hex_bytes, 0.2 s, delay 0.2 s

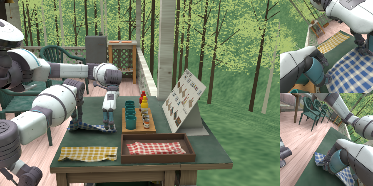R -324 571 1241, -1 100 2, -6 -2 100, 0, tips 21 46 154, 31 62 155, 6 59 153. L -155 580 1244, 0 100 1, -6 -1 100, 36, tips 21 -30 153, 31 -86 155, 6 -85 154. Base. Camera 633, 0 31 95, 100 -1 0

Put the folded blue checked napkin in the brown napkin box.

800800800800800800FFF8008008008008008008008008008067F9817800800800B2F800800800800800800800800800800800800
